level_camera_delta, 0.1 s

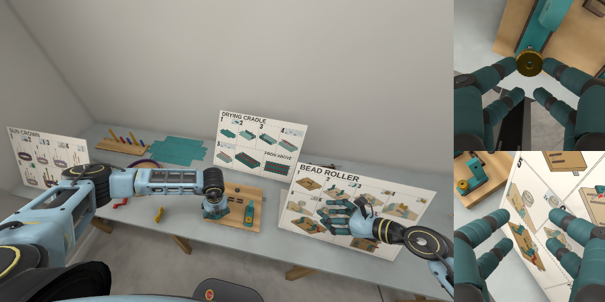R 340 550 223, -46 67 59, 79 0 61, 38, tips 18 -27 131, 19 27 131, -19 27 131, -19 -27 131. L -43 644 262, 0 100 -1, 97 1 22, 23, tips 18 20 131, 19 -19 131, -19 -13 129, -19 12 129. Base. Camera 732, 0 74 68, 100 0 0

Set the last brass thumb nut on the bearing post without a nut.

R500500500500500500499t500500500i500500500m500500500r500500500 L500524500501501499485t500498500i500504499m500497501r500502501 B500500500
